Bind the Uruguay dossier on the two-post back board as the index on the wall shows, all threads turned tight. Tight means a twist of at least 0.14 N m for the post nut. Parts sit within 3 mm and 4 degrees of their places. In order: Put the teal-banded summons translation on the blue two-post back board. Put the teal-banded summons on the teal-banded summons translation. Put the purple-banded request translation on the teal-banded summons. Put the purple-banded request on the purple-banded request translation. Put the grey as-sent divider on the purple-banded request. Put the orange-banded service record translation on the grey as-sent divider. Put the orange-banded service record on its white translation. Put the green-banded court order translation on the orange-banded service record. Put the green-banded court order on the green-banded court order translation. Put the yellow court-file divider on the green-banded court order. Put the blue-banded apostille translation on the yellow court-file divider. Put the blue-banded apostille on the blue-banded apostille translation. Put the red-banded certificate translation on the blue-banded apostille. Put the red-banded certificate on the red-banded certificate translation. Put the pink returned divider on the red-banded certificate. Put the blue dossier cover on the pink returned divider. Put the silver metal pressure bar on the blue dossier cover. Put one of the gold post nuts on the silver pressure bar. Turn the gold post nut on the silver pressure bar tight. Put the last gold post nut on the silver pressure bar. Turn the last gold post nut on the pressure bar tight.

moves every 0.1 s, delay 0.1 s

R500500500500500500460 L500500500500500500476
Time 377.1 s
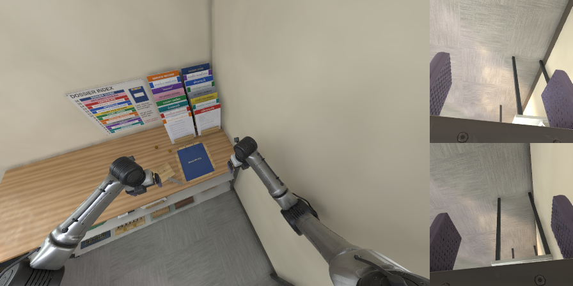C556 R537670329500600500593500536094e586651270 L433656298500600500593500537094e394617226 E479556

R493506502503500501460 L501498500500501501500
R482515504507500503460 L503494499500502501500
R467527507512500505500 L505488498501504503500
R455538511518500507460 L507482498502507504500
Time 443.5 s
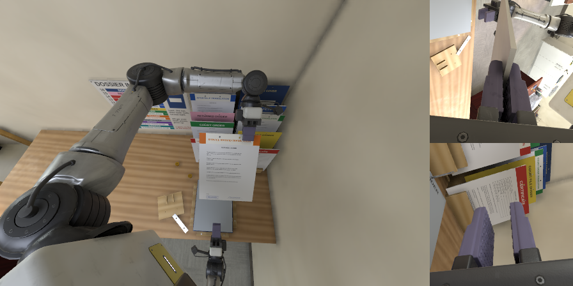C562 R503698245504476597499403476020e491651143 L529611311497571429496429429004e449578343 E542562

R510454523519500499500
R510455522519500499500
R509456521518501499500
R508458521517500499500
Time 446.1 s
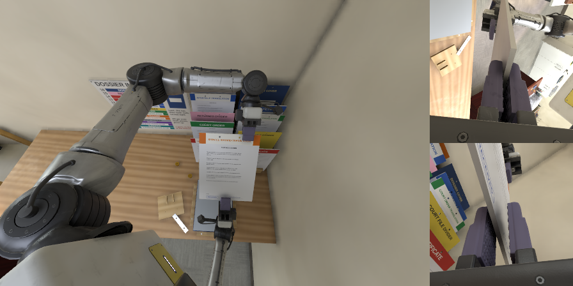C562 R511653270503429571497429429012e493656163 L529611311497571430496430429004e449578343 E542562

hold
hold
L500500501500500500518
hold
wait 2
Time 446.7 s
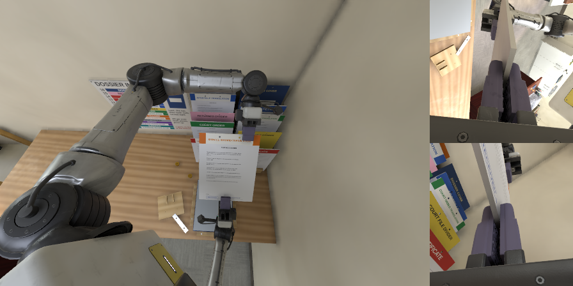C562 R511653270503429571497429430004e493656163 L529611312497571429497429430004e449578343 E542562

hold
hold
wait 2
R500500500 L500499500
R500501498 L500497503
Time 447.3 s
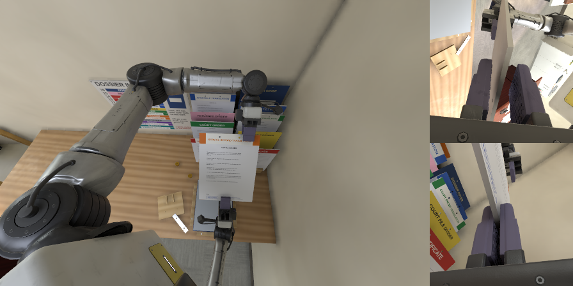C562 R511653270503430571497429430004e493656163 L529611312497571429497429430022e449578343 E542562

R499504496500500500500 L500494507501500500500
R498513491497500500500 L499490516503500500500
R496523485493500500500 L497488525506500500540
R493534479489500501500 L494490533511500500540
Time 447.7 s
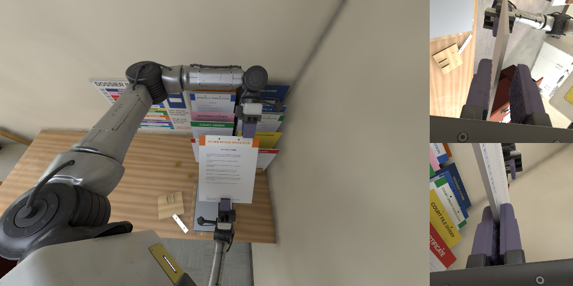C562 R510656268503431572497427431004e493656161 L529608315497572431497431428022e449576343 E542562

R490542475485500501500 L491493538514500499540
R489546474483500501500 L489495541517500499540e492481502
R489548473483500501500 L489496543518500499540
R489548473483500500500 L490495544518500499533
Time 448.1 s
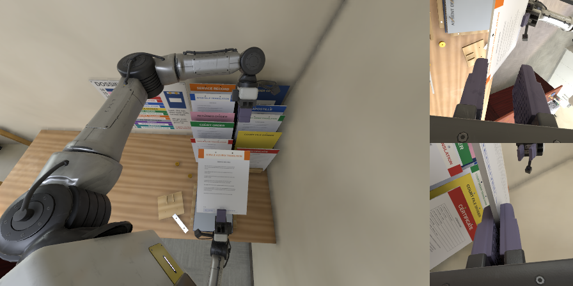C562 R506673258504449586498414449004e491653150 L525605331497584446496446416033e446570344 E542562

R488548472482500500500 L489496543518500500500
R489548472482500501500 L489495543519500500500
R489547472483500501500 L489495544519500499500
R489546474483500501500 L489495544518500499500
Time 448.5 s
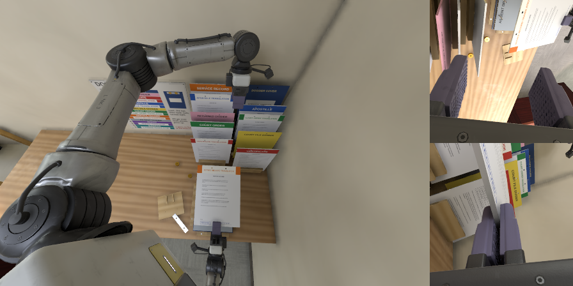C562 R502695246505474596499403474004e489651143 L521603350498596471496470405066e442564344 E542562

R490543475484500501500 L489495543518500499500e493489500
R492532481489500500500 L490497541517501499500e494491500
R495520487493500500500 L491499538516500499500e494495500
R498509495 L494507528512500500500e496500500
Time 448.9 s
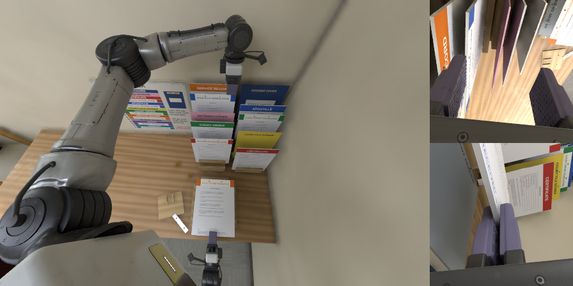C562 R497713235505497600500400497004e488649140 L516601369500600496495496400066e439560344 E542562

L496515518507500500500
L499516509504500500500
L500513503
hold
